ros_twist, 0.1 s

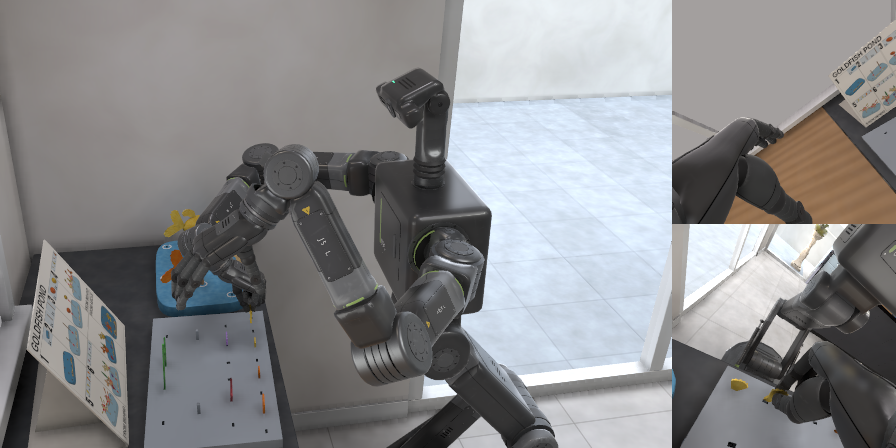R 362 -160 88, -5 -2 -100, -99 15 5, 0, tips 15 38 124, 17 51 126, 7 44 68, -10 40 61, -21 40 55. L 455 381 481, 0 0 -100, -100 0 0, 96, tips 15 12 123, 21 -106 124, 4 -106 125, -13 -107 122, -28 -104 102. Base. Camera 500 1346 1089, -20 -87 -46, -98 20 3

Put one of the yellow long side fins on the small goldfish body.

right_twist: {linear: {x: 0.036, y: -0.136, z: 0.175}, angular: {x: -0.42, y: -0.50, z: -0.64}}
right_gripper: {position: 0.000}
right_thumb: {thumb_x: 0.000, thumb_y: 0.000, thumb_z: 0.000}
right_index: {index_x: 0.000, index_y: 0.000, index_z: 0.000}
right_middle: {middle_x: 0.000, middle_y: 0.000, middle_z: -0.010}
right_ring: {ring_x: 0.001, ring_y: 0.004, ring_z: -0.015}
right_little: {little_x: -0.007, little_y: -0.002, little_z: -0.015}
left_twist: {linear: {x: 0.000, y: 0.000, z: 0.000}, angular: {x: 0.00, y: 0.00, z: 0.00}}
left_gripper: {position: 0.096}
left_thumb: {thumb_x: 0.000, thumb_y: 0.000, thumb_z: 0.000}
left_index: {index_x: 0.000, index_y: 0.000, index_z: 0.000}
left_middle: {middle_x: 0.000, middle_y: 0.000, middle_z: 0.000}
left_ring: {ring_x: 0.000, ring_y: 0.000, ring_z: 0.000}
left_little: {little_x: 0.000, little_y: 0.000, little_z: 0.000}
cmd_vel: {linear: {x: 0.000, y: 0.000}, angular: {z: 0.00}}
